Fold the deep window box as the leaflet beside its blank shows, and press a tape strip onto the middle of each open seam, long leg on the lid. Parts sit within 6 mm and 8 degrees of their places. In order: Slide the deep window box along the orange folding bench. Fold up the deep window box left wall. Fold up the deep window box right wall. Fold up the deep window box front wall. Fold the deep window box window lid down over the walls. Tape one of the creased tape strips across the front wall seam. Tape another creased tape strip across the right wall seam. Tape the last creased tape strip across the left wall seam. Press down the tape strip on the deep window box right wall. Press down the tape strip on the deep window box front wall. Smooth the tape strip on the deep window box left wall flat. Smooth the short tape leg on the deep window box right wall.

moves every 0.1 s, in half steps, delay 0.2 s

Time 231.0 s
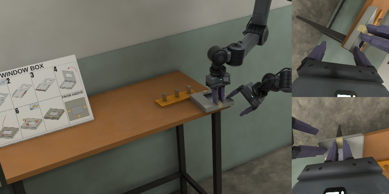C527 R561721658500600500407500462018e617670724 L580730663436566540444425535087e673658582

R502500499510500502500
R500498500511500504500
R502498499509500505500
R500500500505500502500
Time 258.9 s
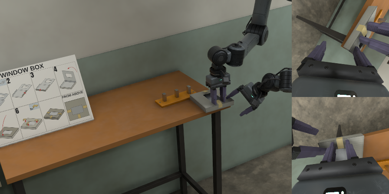C527 R561721658500600500407500462033e617669723 L580730663436566540444425535087e673658582

R501484502
R501480502
R502482499500496500500
R500490496502480499500
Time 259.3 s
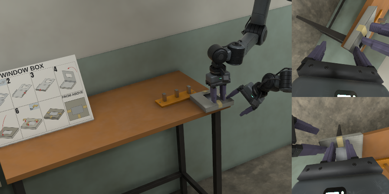C527 R561719659500600500407500463033e616669724 L580730663436566540444425535087e673658582

R500498496504460500500
R501500493505442502500
R500500491506428504500
R500500489508422503500
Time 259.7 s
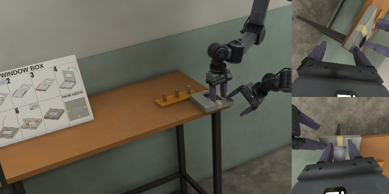C527 R561717658499600502418501443046e614669725 L580730663436566540444425535087e673658582

R498502490508422503500
R498502490508422503500
R500500489508424503500
R499500487506424504500
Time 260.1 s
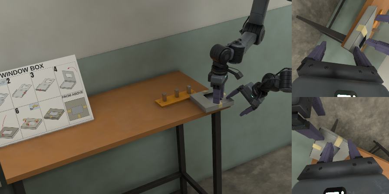C527 R561717655494600506464504407046e613669725 L580730663436566540444425535087e673658582

R499500487505424502500
R500502491505436502500
R500502491505452502500
R501510493503474501500
